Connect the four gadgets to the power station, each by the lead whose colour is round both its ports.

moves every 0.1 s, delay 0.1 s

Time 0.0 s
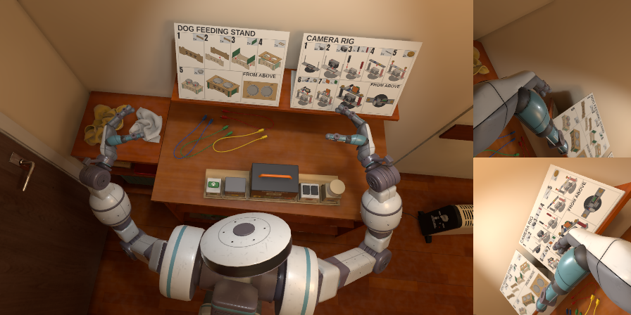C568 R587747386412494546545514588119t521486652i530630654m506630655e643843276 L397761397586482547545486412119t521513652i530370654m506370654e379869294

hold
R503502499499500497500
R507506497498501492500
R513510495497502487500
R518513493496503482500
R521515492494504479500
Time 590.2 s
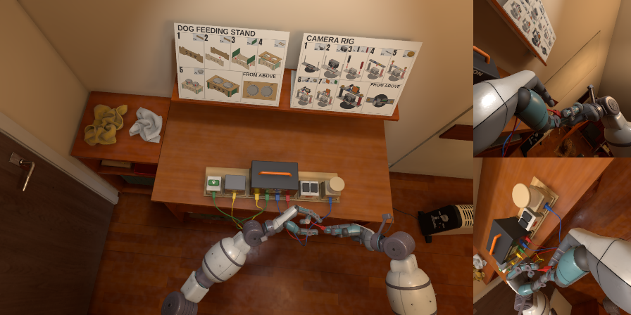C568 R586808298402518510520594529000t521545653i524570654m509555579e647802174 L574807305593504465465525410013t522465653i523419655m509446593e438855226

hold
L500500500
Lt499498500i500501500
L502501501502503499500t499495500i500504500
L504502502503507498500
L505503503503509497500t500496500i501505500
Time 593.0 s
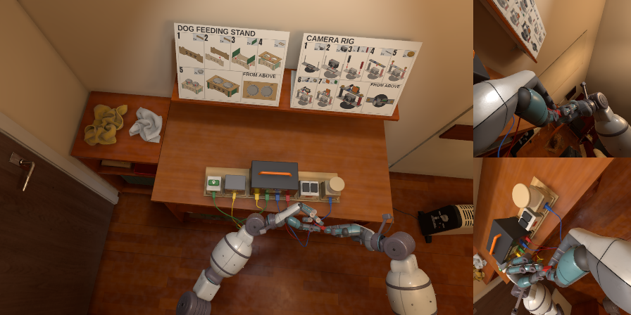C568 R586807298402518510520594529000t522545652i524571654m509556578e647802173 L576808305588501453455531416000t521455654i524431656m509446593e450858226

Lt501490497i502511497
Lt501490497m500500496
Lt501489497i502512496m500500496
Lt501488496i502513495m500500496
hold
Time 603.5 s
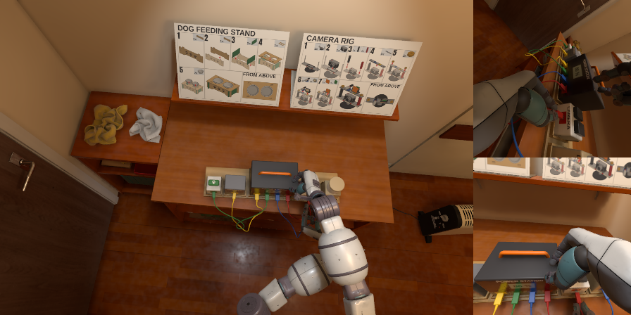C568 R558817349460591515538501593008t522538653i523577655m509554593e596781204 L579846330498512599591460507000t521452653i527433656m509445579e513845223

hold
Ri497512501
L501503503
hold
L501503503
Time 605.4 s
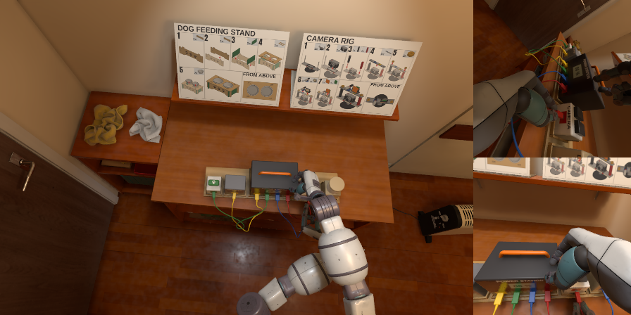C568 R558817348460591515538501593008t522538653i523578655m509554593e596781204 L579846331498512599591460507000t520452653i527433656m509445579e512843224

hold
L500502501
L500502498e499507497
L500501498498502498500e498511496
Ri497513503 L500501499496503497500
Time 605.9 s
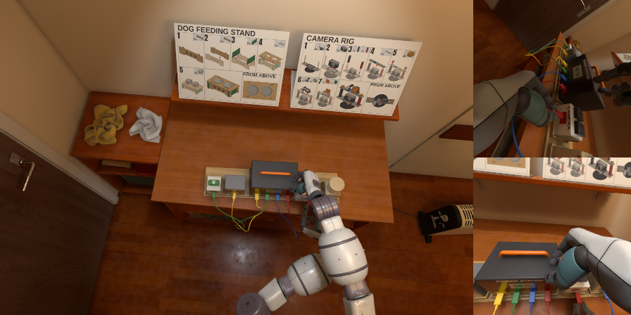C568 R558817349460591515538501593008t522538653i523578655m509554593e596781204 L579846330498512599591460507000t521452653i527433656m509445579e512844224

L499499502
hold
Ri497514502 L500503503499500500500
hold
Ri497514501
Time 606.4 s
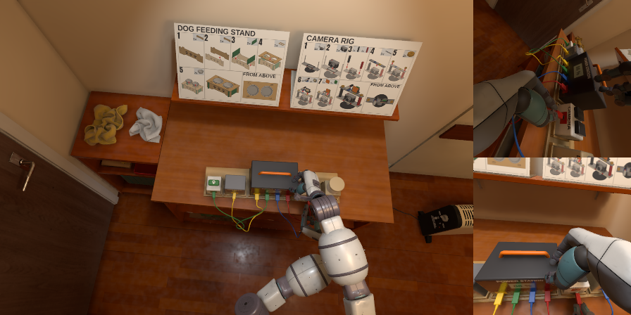C568 R558817348460591515538501593008t522538653i523578656m509554593e596781204 L579846330501516599590457506000t521452653i527433656m509445579e511846223

hold
hold
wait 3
L501502503
hold
L501502503
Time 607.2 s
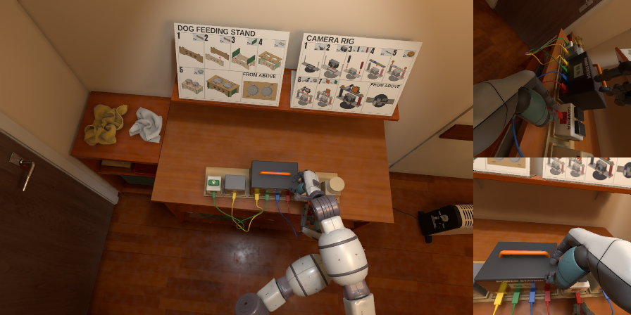C568 R558817348460591515538501593008t522538653i523578655m509554593e596781204 L579846330501516599590457506000t521452653i527433656m509445579e511846223

L501503503
L501503504
hold
L500503504
L500503504
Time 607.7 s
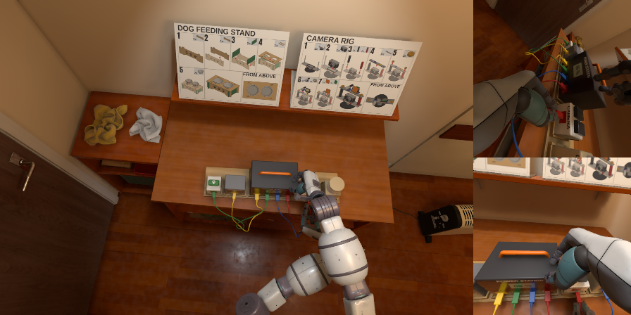C568 R558817348460591515538501593008t522538653i523579655m509554593e596781204 L579846331501516599590457506000t520452653i527433656m509445579e511846223

hold
L501502504
hold
hold
hold
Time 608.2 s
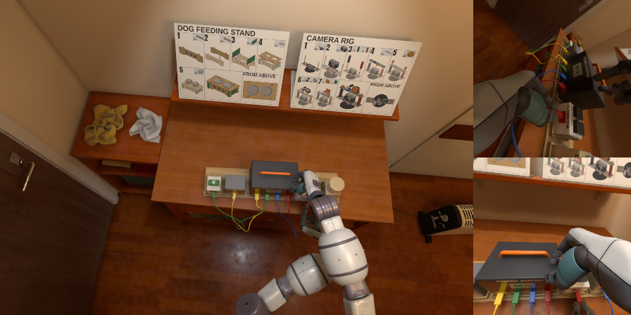C568 R558817348460591515538501593008t522538653i523579655m509554593e596781204 L579845331501516599590457506000t520452653i527433656m509445579e512846223

L500504502
L500504501
Ri497513501
L500502501
Ri497513502 L500503501
hold
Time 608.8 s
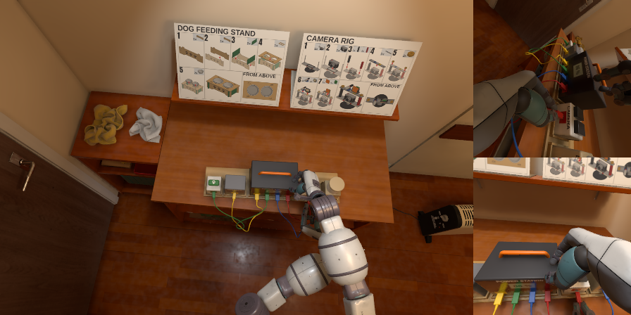C568 R558817349460591515538501593008t522538653i523579654m509554593e596781204 L579846331501516599590457506000t520452653i527433656m509445579e511846223

hold
L500503502
hold
L500503503
Ri498512502
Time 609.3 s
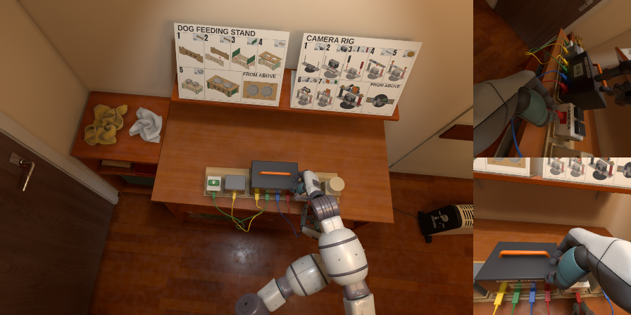C568 R558817348460591515538501593008t522538653i523579655m509554593e596781204 L579846331501516599590457506000t520452653i527433656m509445579e511846223

hold
hold
Ri497512502 L501503504
hold
L501502504
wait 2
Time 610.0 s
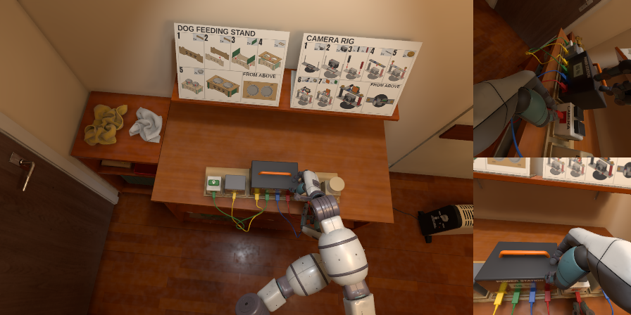C568 R558817348460591515538501593008t522538653i523579655m509554593e596781204 L579846331501516599590457506000t520452653i527433656m509445579e511846223

Ri498511502 L500503504
hold
hold
hold
Ri497511502 L500503505
hold
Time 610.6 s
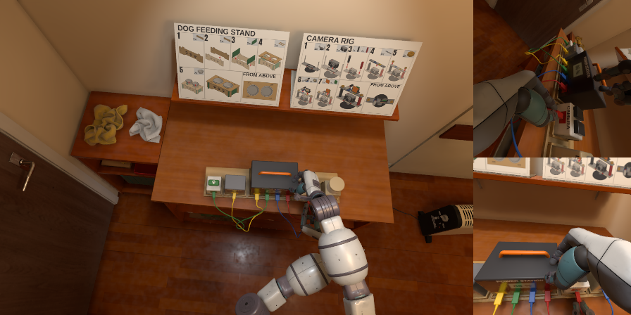C568 R558817348460591515538501593008t522538653i523579655m509554593e596781204 L579846331501516599590457506000t520452653i527433656m509445579e511846223

L501503505
L501503506
hold
L500503506
hold
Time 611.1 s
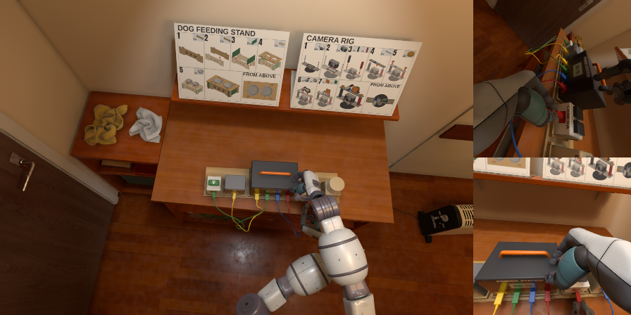C568 R558817348460591515538501593008t522538653i523579655m509554593e596781204 L579846331501516599590457506000t520452653i527433656m509445579e512846223

hold
R502513503i498510502 L501504507503499500500
R502514503 L501505507505498500500e504494502
L502506508506497501500e506490503
L502505509506497501500e506489503
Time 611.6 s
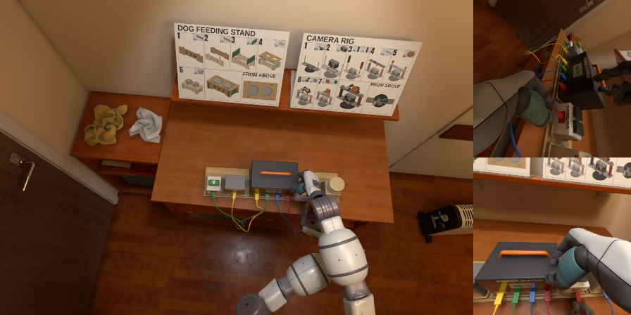C568 R558817348460591515538501593008t522538653i523579655m509554593e596781204 L579846331500512599590457506000t520452653i527433656m509445579e512845223

L501505510504498500500e505490503
L500503511e502490504
Ri497510501 L500502511e501489505
L500503512e501490505
L500504512e502492504
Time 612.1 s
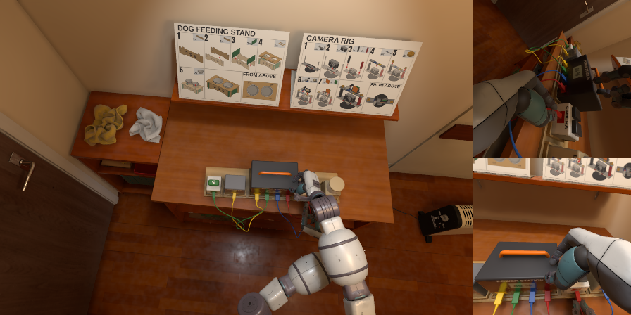C568 R558817348460591515538501593008t522538653i523579656m509554593e596781204 L579846332496506600590457506000t519451652i527432656m509445579e513841224

hold
hold
hold
hold
Ri498509501
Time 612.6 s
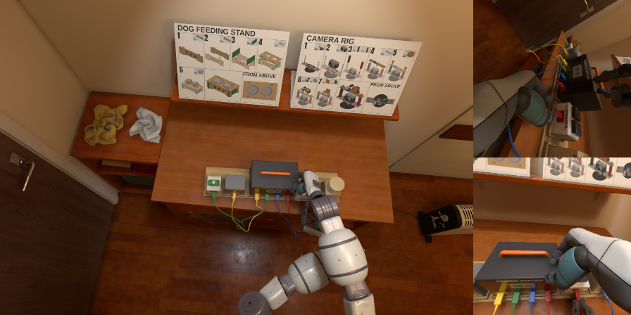C568 R558817348460591515538501593008t522538653i523579655m509554593e596781204 L579846333496506600590457506000t519451652i527432656m509445579e513840225

R502514503
hold
L500503511
L500503512
L500504512e503492503
L500504513e502491504
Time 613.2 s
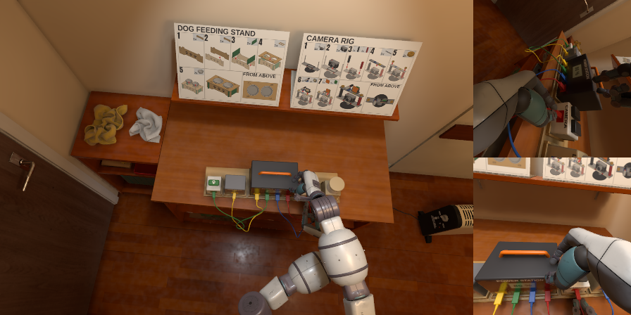C568 R558817348460591515538501593009t522538653i523580655m509554593e596781204 L579846333496506600590457506000t519451652i527432656m509445579e514840225

Ri498507502
hold
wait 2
L499505507
Ri498507501 L499505502t504491497i500513495m500500503e497507498
R502512503 L499505501t503506500i498497498m500502508e499509497
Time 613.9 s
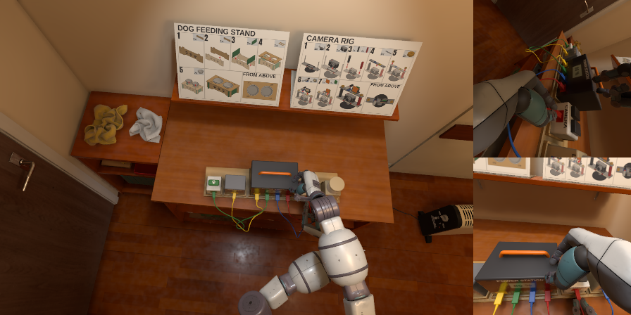C568 R558817348460590515538501593008t522538653i523579655m509554593e596781204 L579846333496506600590457506000t519451652i527432656m509445579e513839226

R501509502i497508501 L499504501t502516501i497483500m500500510e501507496
R501503502 Lt502517500i497481499m500500508e501504497
R501496502 L500502500t501515500i497485500m500499508
R501486501 L500502497t500506500i498495500m500500506
R500477500i499501500 L500501495t500501500m499500505e500507497
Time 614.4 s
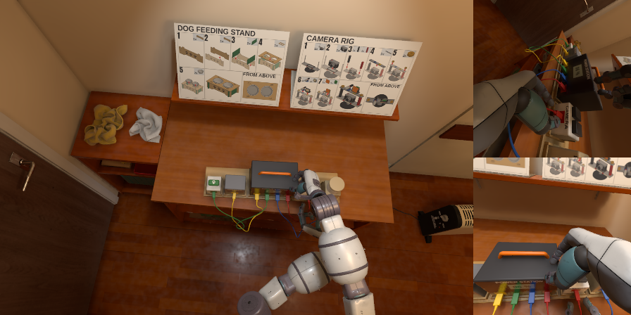C568 R559816349460591514538502593011t522538653i523583656m509554593e595780205 L579847333497507600590457506018t522469653i523415655m509446591e513842225

R500473500i501495499 L499501494t500498500i500501500
R499476500i501493499 L500501493
R499485500 L499500496m500500499
hold
Lm500500498
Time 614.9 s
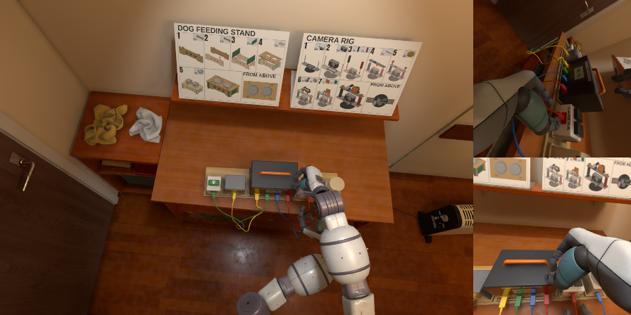C568 R558805349460591513538503593009t522538653i523579655m509554593e592775205 L579847330497507600590457506019t522469653i523414655m508446595e512845224

hold
hold
hold
L500500500
L500499499
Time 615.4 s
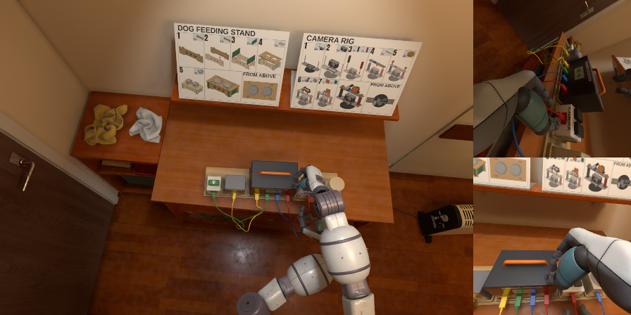C568 R558805349460591513538503593008t522538653i523578655m509554593e591775205 L579847330497506600590457506018t522469653i523415655m508446593e512845224

L500498498
hold
hold
hold
hold
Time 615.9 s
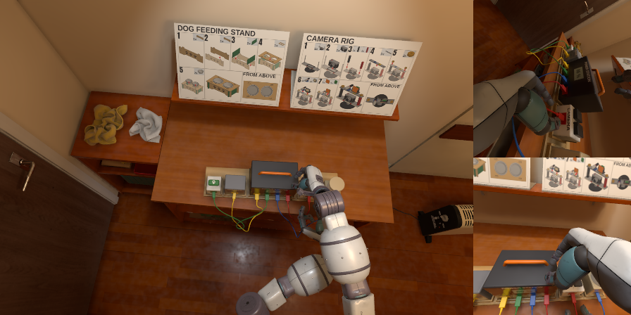C568 R558805349460591513538503592008t522538653i523578655m509554593e591775205 L579846329497506600590457506018t522469653i523415655m508446593e512845224

hold
R505491496t500498500i500502500 L500497497t500503500i500497500
R511481491t499494500i499506500 L499494493t500506500i499494500e499506497
R520471483t500491500i499509499 L499490488t500509500i499491500e499511494
R526470477t500489500i499510499 L499488485t500511500i499490500e498511494
R534476472t500489500i498511500 L499486483e498511494
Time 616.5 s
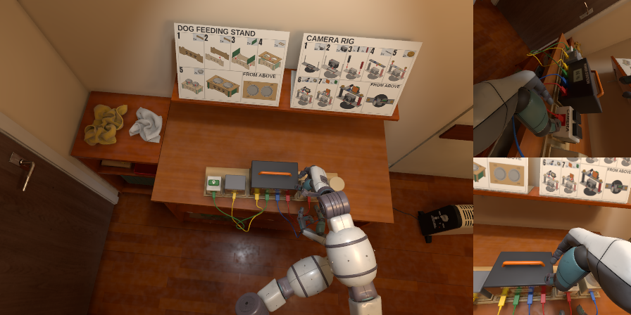C568 R562799346460591514538503592016t521533653i523584655m509554593e598772203 L578844327497507600590457506027t522475653i522409655m508446593e511847223

R538484469t500489500i499511500 L498485481e499513493
R541490468t500492500 L498485478
R542491467 L498484477
R541491467 L498484478e499507495
R540491467 L498484479e501506495
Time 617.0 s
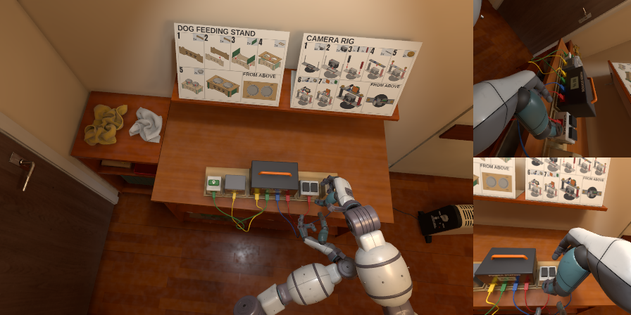C568 R583790329461591514538502592037t521518653i521598654m509554593e629770187 L578836316497507600590457505038t521482653i522402655m508446593e509854219

R540492468 L499486480
R539493469 L499488483e502506495
R533494474 L499491487e504506494
R525494481 L499493490e503505495
R513497490
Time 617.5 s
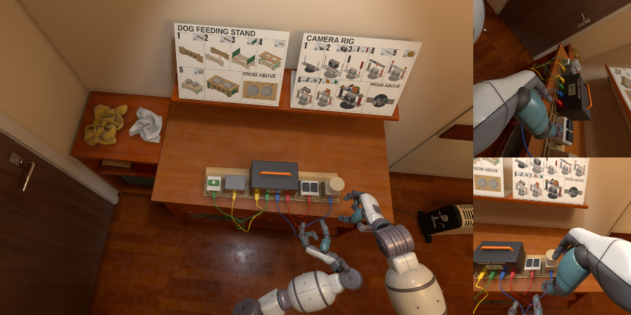C568 R600786315460591514538502592038t521518653i521598654m509554593e643770176 L577830307497507600590457505038t521482653i522402655m508446593e509857217

hold
R499501500
L500500500
hold
hold
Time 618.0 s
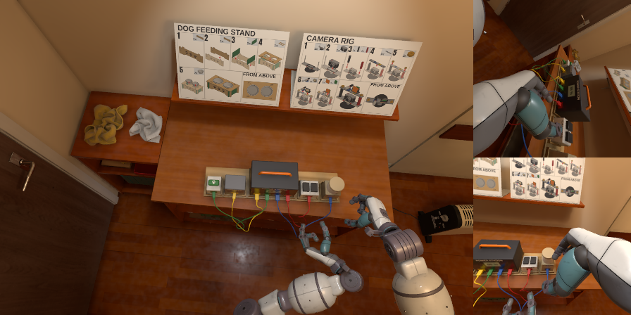C568 R603786312460591513538503592038t521518653i521598654m509554593e646770174 L577829306497507600590457506038t521482653i522402655m508446593e510857217

hold
hold
hold
hold
hold
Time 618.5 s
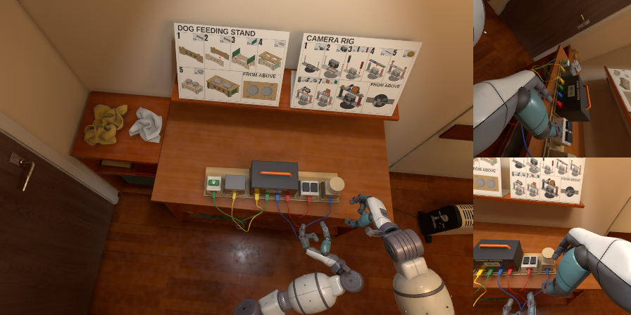C568 R603786312460591513538503593038t521518653i521598654m509554593e646770174 L577829306497506600590457506038t521482653i522402655m508446593e510857217

hold
hold
hold
hold
hold
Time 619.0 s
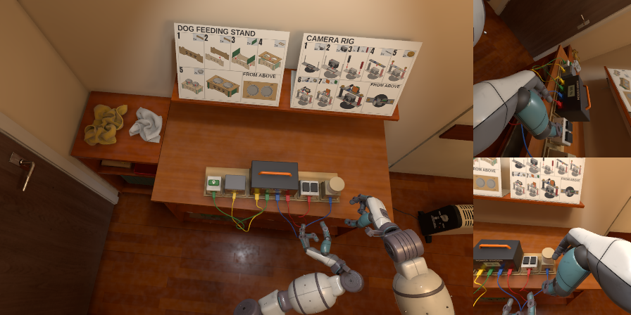C568 R603785312460591513538503592038t521518653i521598654m509554593e646770174 L577829306497506600590457506038t521482653i522402655m508446593e510857217

done
